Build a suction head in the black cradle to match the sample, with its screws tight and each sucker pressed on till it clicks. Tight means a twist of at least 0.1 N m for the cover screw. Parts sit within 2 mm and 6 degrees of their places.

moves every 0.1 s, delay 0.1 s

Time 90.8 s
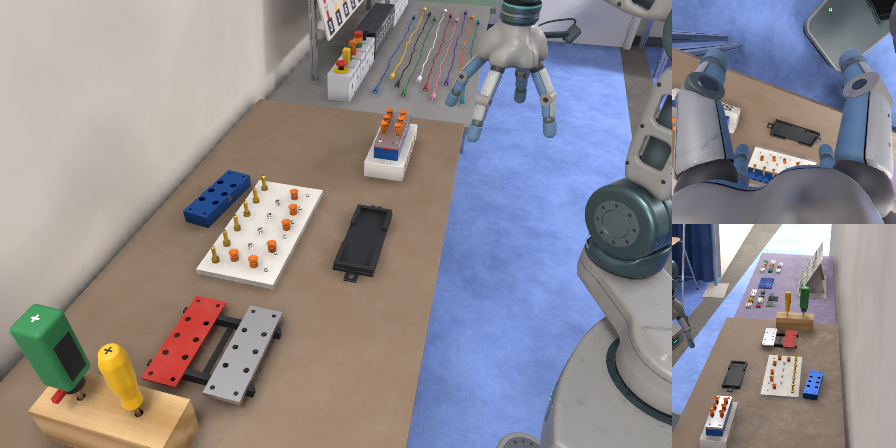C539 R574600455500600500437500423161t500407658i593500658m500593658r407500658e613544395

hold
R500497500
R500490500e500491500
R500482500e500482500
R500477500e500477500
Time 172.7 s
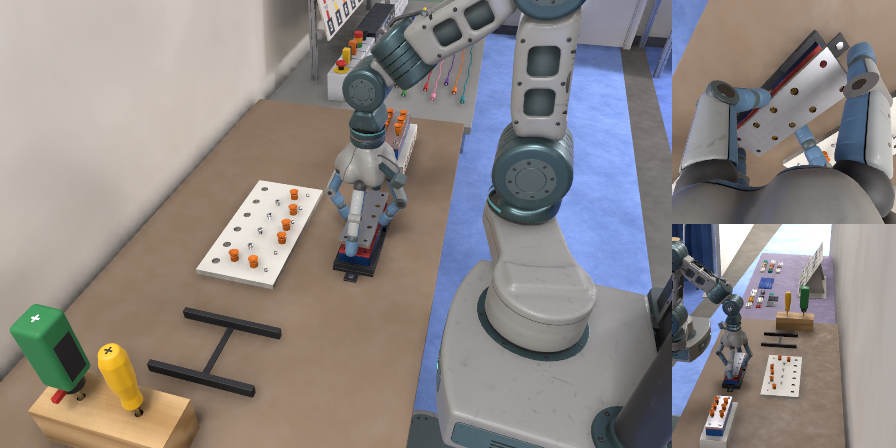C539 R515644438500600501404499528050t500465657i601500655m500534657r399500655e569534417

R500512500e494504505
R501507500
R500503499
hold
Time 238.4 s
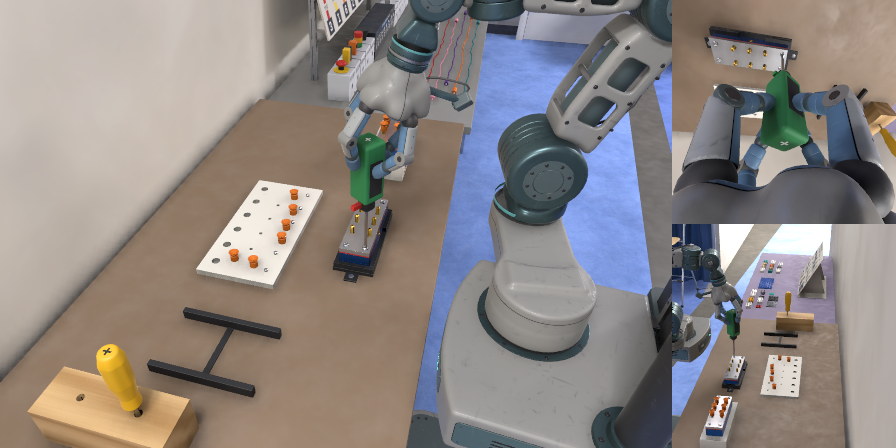C539 R515601419471596502424478439036t500472656i528500657m500527657r473500656e605539411

R500505501i457496469m501460474r541496471
Rt500527486i457496469m501460474r541496471
Ri457496469m501460474r541496471
R500505500t500526487i457496470m501460475r541496472
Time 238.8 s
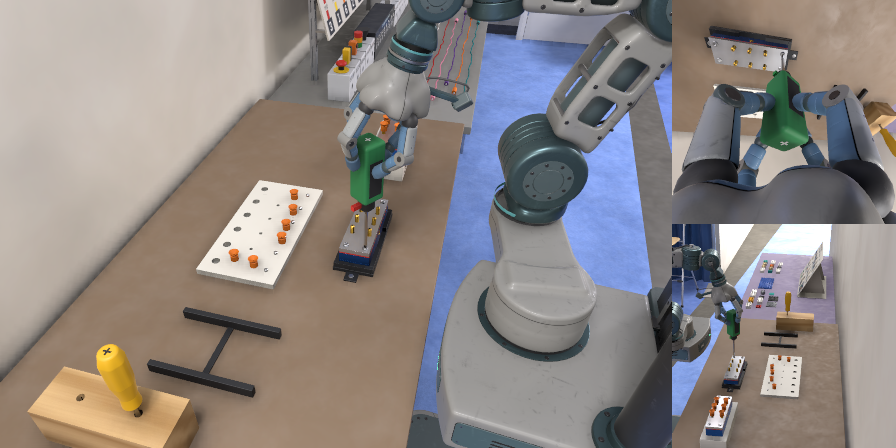C539 R515602419471596502424478439036t500472656i528500657m500527657r473500656e605539411

Ri457496469m501460474r541496472
Ri457496469m501460474r541496471
Ri457496470m501460475r541496472
Ri457496470m501460475r541496472
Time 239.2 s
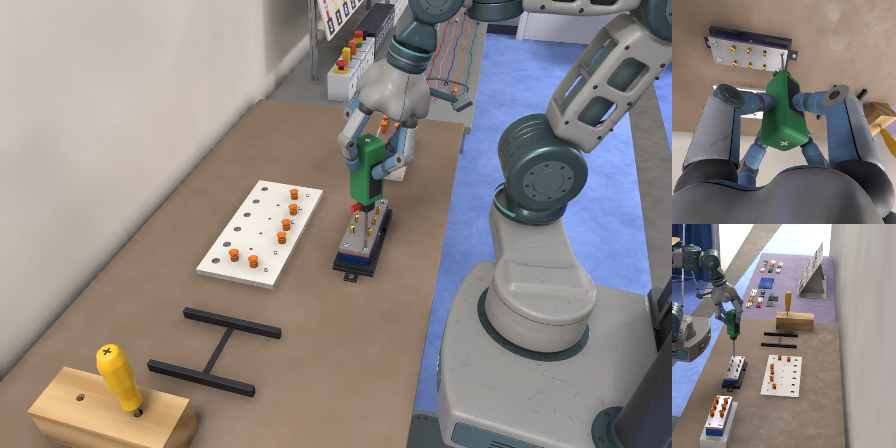C539 R514602419471596502424478438036t500472656i528500657m500527657r473500656e605539411

Ri457496470m501460475r541496472
Ri457496469m501460474r541496471
Ri457496469m501460474r541496471
Ri457496470m501460475r541496472
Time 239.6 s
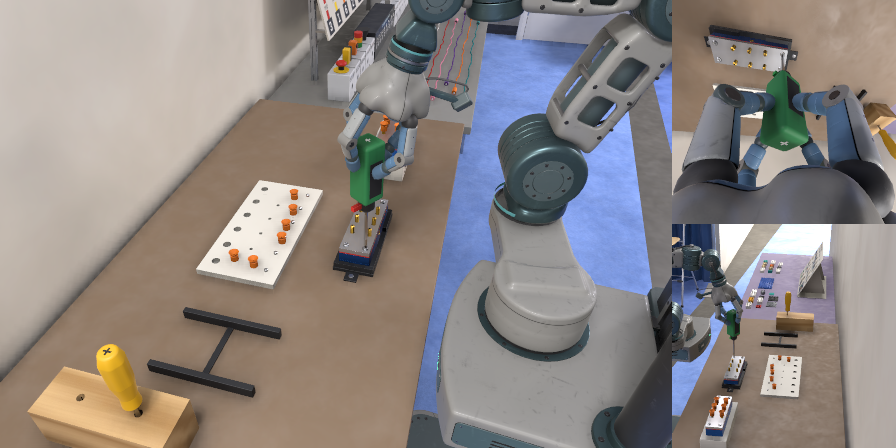C539 R514602419471596502425478438036t500472656i528500657m500527657r473500656e605539411

Ri457496470m501460475r541496472
Ri457496470m501460475r541496472
Rt500527486i457496469m501460474r541496471
Ri457496469m501460474r541496471
Rt500526487i457496470m501460475r541496472
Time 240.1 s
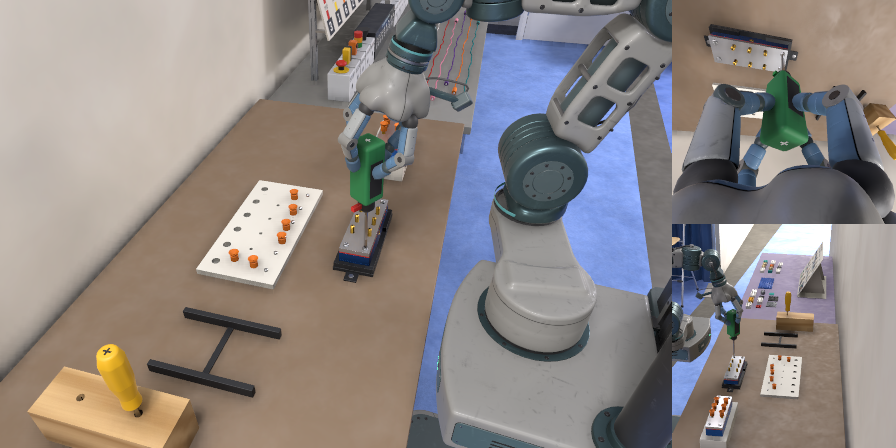C539 R514602419471596501425478437036t500472656i527500657m500527657r473500656e605539411

Ri457496469m501460474r541496471
Ri457496470m501460475r541496472
Rt500527487i457496470m501460475r541496472
Ri457496470m501460475r541496472
Ri457496470m501460475r541496472
Ri457496469m501460474r541496471
R501502500t500527486i457496469m501460474r541496471
R501501501499501500500i457496469m501460474r541496471
R500500501499495500500i457496469m501460475r541496471
R500500501500490500500i457496469m501460475r541496472
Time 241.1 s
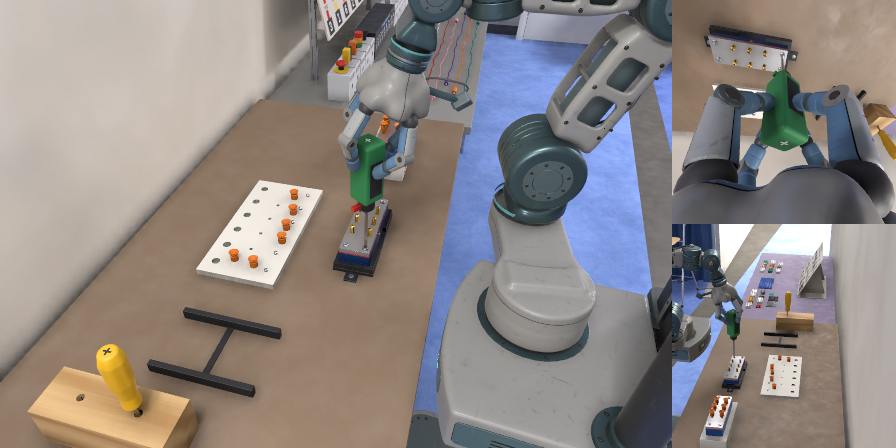C539 R515602419471596501426478436036t500472656i528500657m500527657r473500656e605539409

R500500500500492500500i457496469m501460475r541496472
R500499500i457496469m501460475r541496472
R500497500i457496469m501460475r541496472
R499494499500500500500i457496469m501460475r541496472
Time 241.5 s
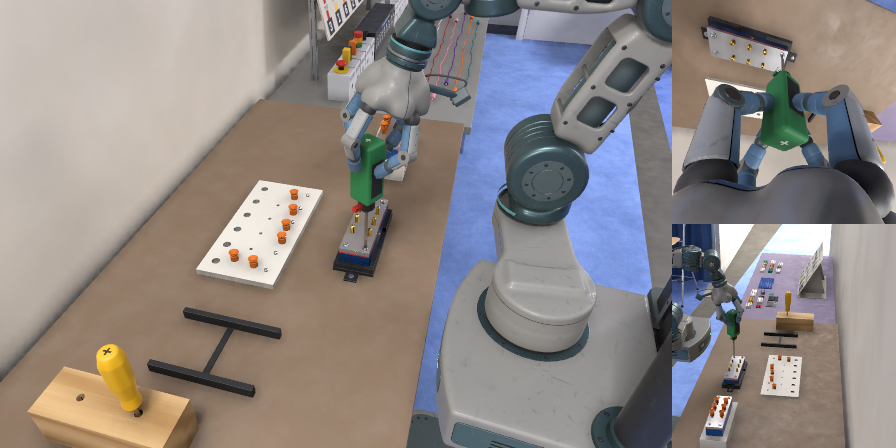C539 R515602419471596498432478430036t500472656i528500657m500527657r473500656e604538408

R493486495500498500500i457496469m501460475r541496472
R485479488500497500500i457496469m501460475r541496472
R472482478500495500500i457496469m501460475r541496472
R462489469500494500500i457496469m501460475r541496472
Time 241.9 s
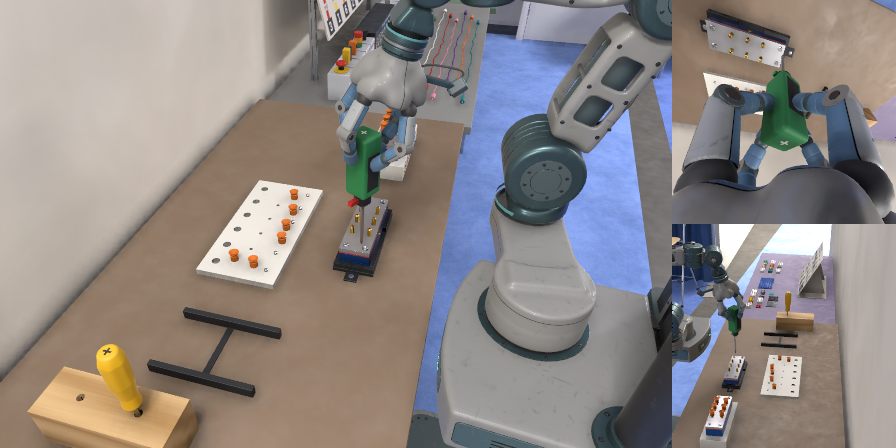C539 R512597417472596497434478428036t500472656i528500657m500527657r473500656e601538410

R456495465500493500500i457496469m501460475r541496472
R456497464500493500500i456496469m501460475r541496472
R456498464500494500500i456496469m501460475r541496472
R456499464500494500500i457496469m501460475r541496472
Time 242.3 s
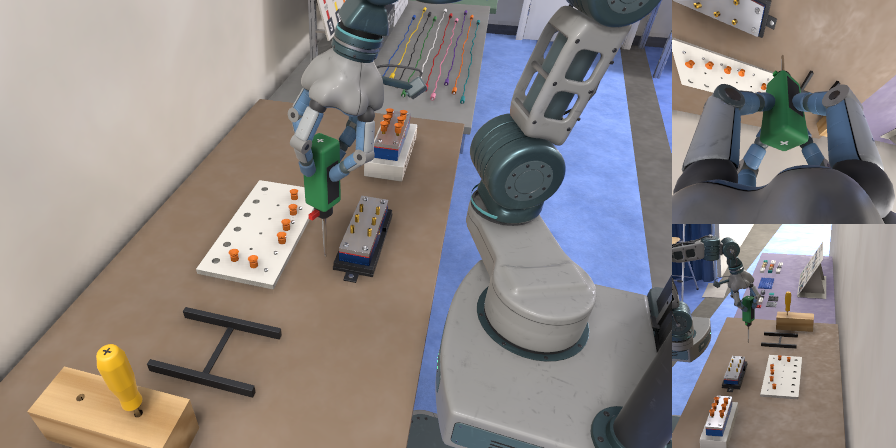C539 R495594403473596495441479422036t500472656i528500657m500527657r473500656e584535415

R456499465500493501500i457496469m501460475r541496472
R457498465500493501500i457496469m501460475r541496472
R457498465500493501500i456496469m501460475r541496472
R456499465500494501500i457496469m501460475r541496472
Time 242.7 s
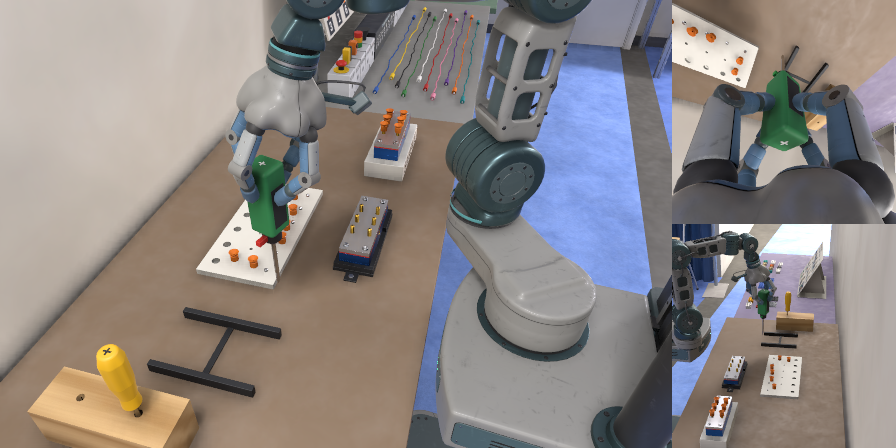C539 R476593388474596492448479417036t500472656i528500657m500527657r473500656e563534412

R457499465500494501500i457496469m501460475r541496472
R457498465499493501500i457496469m501460475r541496472
R457498465499493501500i456496469m501460475r541496472
R456499465500494501500i456496469m501460475r541496472
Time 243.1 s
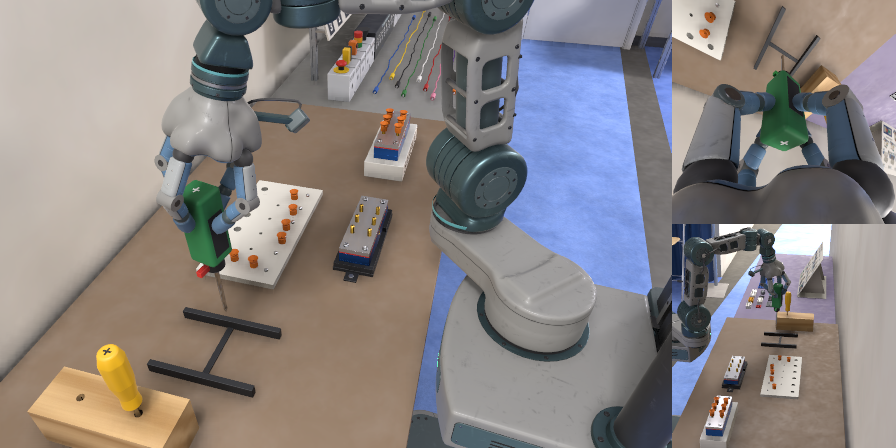C539 R458593373475596490456479412036t500472656i528500657m500527657r473500656e542535404

R456499464500494501500i457496469m501461475r541496472
R456499464500493501500i457496469m501461475r541496472e451516475
R457499465500493501500i457496469m501461475r541496472e450519474
R458499467499494501500i457496469m501461476r541496472
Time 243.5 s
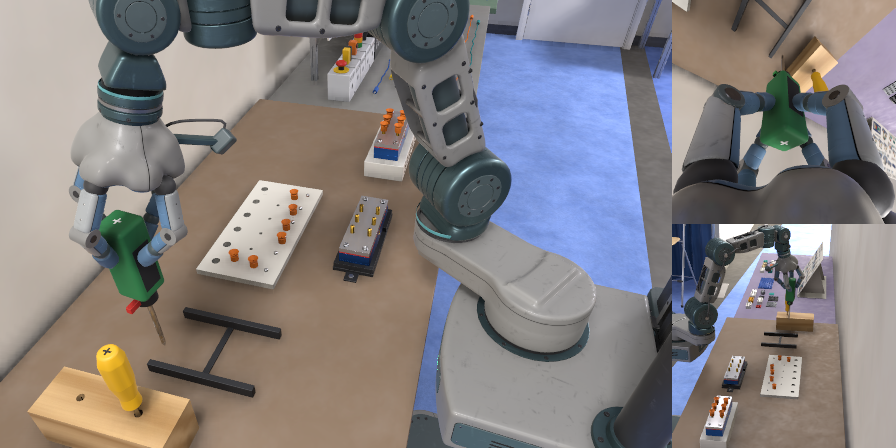C539 R437593356476596487466479408036t500472656i528500657m500527657r473500656e515542391

R461499469499494502500i457496469m501461476r541496472
R466501473499495502500i457496469m501461476r541496472
R476503481499496501500i456496469m501461476r541496472
R485505488500498501500i456496469m501461476r541496472
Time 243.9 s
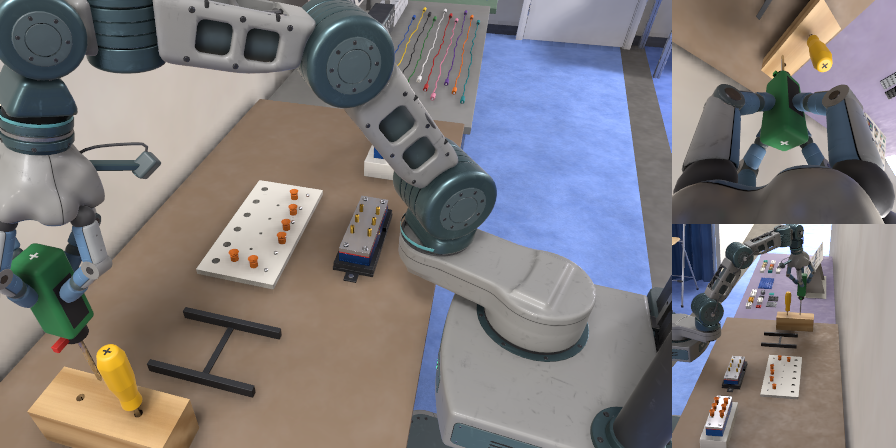C539 R423593344476596485473478406036t500472656i528500657m500527657r473500656e502547383

R493503495500499501500i457496469m501461476r541496472
Ri457496469m501461476r541496472
Rt500528486i457496469m501461476r541496472
Ri456496469m501461476r541496472
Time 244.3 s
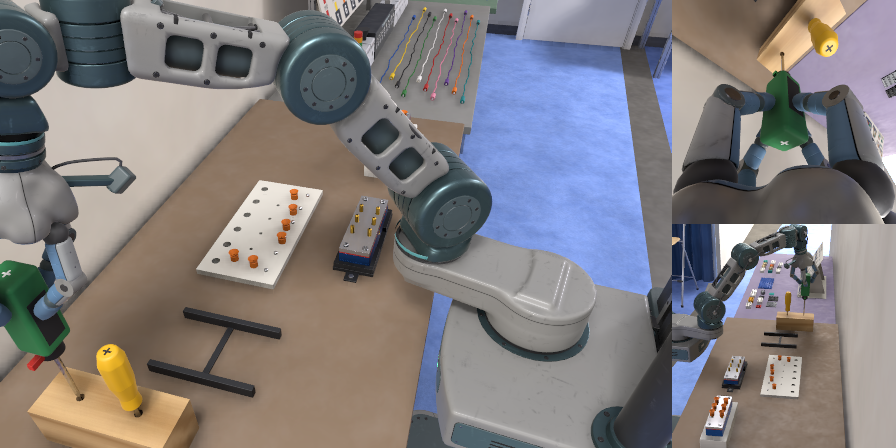C539 R419595341476596484476478406036t500472656i528500657m500527657r473500656e497549380

Ri456496469m501461476r541496472
Ri456496469m501461476r541496472
Ri457496469m501461476r541496472
R501499501i457496469m501461476r541496472
Ri457496469m501461476r541496472
Ri456496469m501461476r541496472
Ri456496469m501461476r541496472
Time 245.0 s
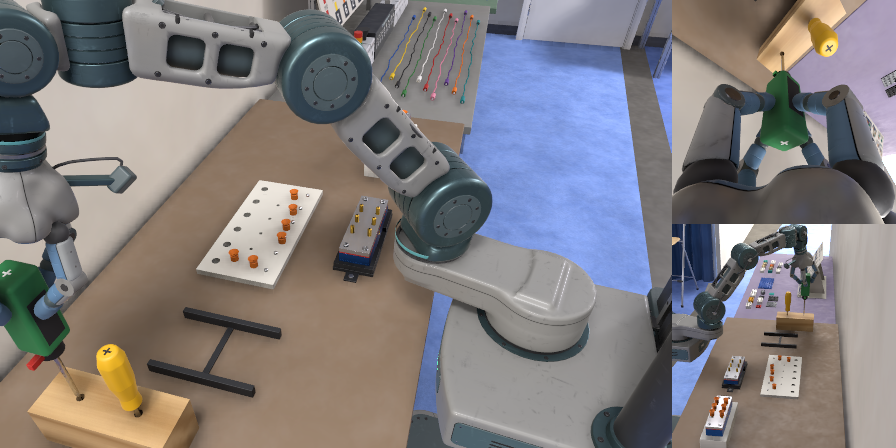C539 R419595341476596484476478406036t500472656i528500657m500527657r473500656e497549380

Ri456496469m501461476r541496472
Ri457496469m501461476r541496472
Ri457496469m501461476r541496472
R500501500i457496469m501461476r541495472
R500503500i456496469m501461476r541495472
R501504500i456496469m501461476r541495472
R501505500i456496469m501461476r541495472
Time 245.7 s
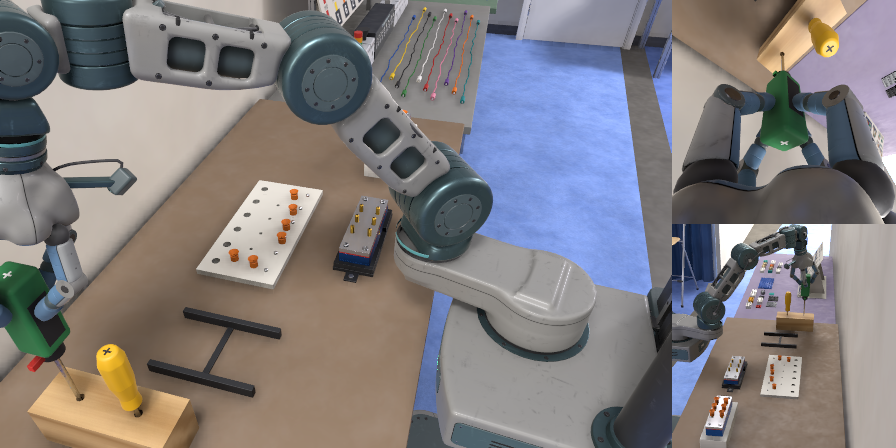C539 R419596341476596484476478406036t500472656i528500657m500527657r473500656e497549380

R501506500i457496469m501461476r541495472
R500504500i457496469m501461476r541495472
R501501500i456496469m501461476r541495472
Ri456496469m501461476r541495472
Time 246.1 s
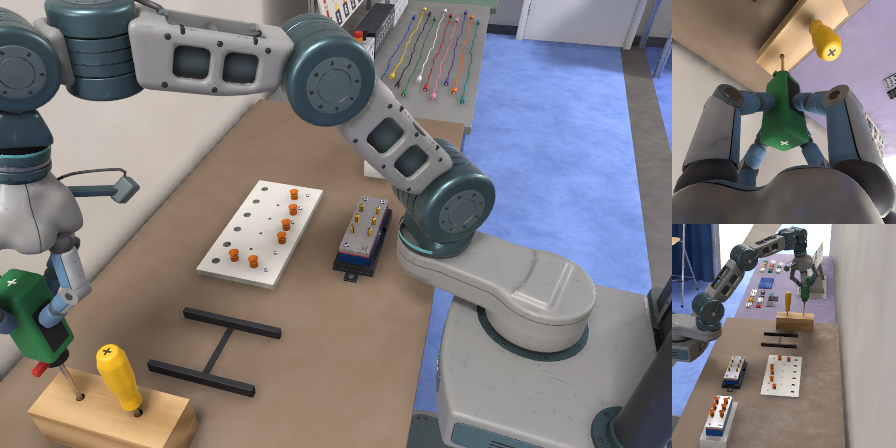C539 R419598341476596484476478406036t500472656i528500657m500527657r473500656e498550381

Ri456496469m501461476r541495472
R500499500i457496469m501461476r541495472
R500501500i457496469m501461476r541495472
R500512500i457496469m501461476r541495472
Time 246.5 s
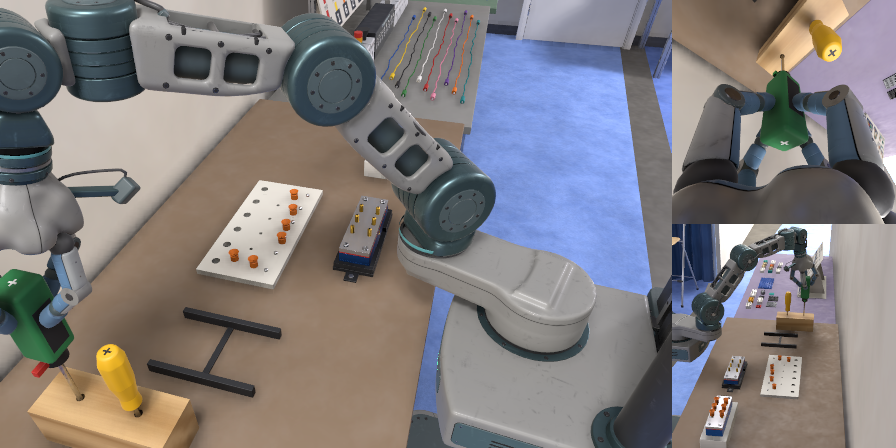C539 R419598341476596484476478406036t500472656i528500657m500527657r473500656e498550381

R501523500i456496469m501461476r541495472
R501527501i456496469m501461476r541495472
R501524500i456496469m501461476r541495472
R500518500500500500500i456495469m501461476r541495472
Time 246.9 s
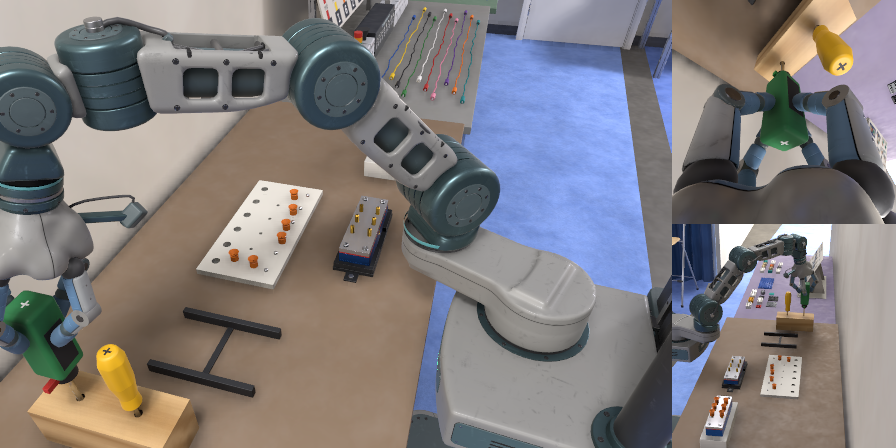C539 R419609341476596484476478406036t500472656i528500657m500527657r473500656e500552382

R501511500i456495469m501461476r541495472
R501505500i457495469m501461476r541495472
Ri457495469m501461476r541495472
Ri456495469m501461476r541495472
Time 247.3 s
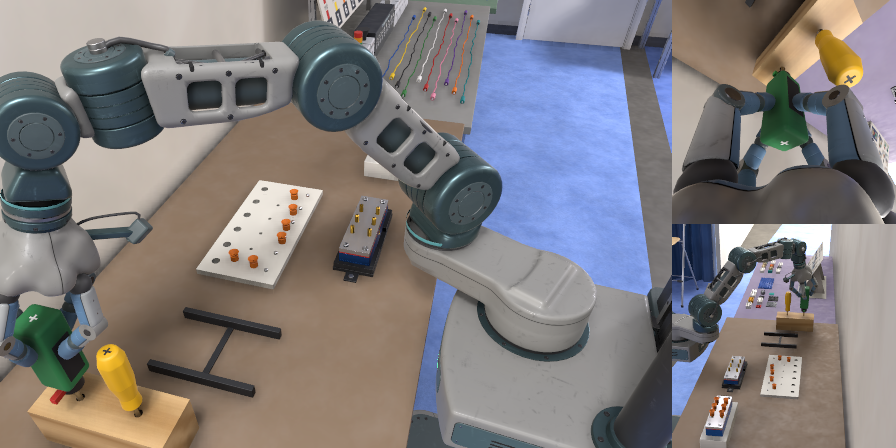C539 R419612341476596484476478405036t500472656i528500657m500527657r473500656e500552382

Rt500527486i456495469m501461476r541495472
Ri457495469m501461476r541495472
R500501500t500514494i476497487m501479490r523497488
Rt500501500i501500500m500501500r500500501
Rt500498500i502500500m500502500r498500500
Rt500496500i504500500m500504500r496500500
Rt500492500i507500500m500509500r492500500
Rt500491500i509500500m500510500r491500500
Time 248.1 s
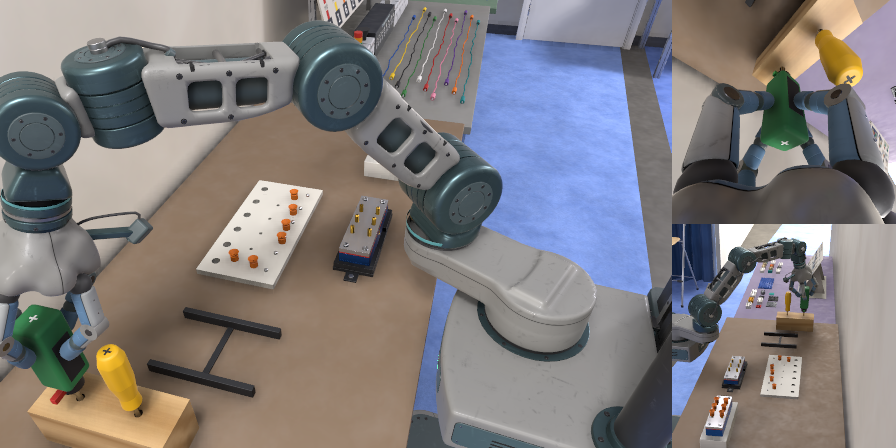C539 R419612341476596484476478405043t500469657i531500657m500531657r469500657e500552382

Rt500494500i506500500m500507500r494500500
Rm500502500r497500500
R500493500t500500501
R500482500
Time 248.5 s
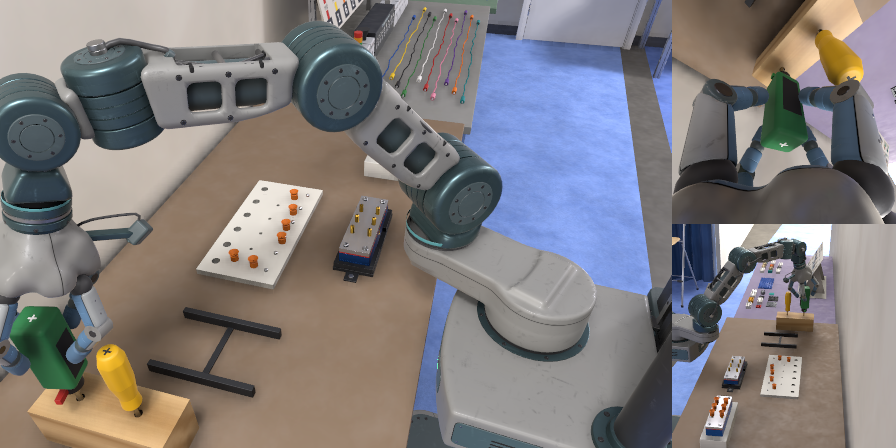C539 R419612341476596484476478406058t500461657i538500657m500539657r462500657e500552382

R500472500
R500467500
R500469500
R499475500
